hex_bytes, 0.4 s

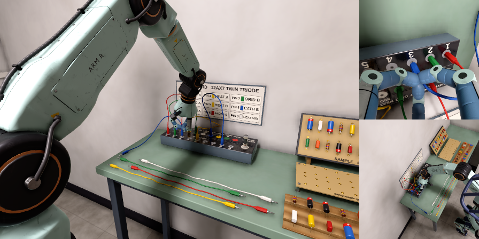R 1 337 821, -17 93 33, -42 -37 83, 0, tips 0 -8 131, 9 2 134, -6 2 133. Base. Camera 428, -1 34 94, 100 3 0

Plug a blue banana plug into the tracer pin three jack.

7EF7D88A582C803803EA280080F7FA7FF7FE7F3800800800800800800
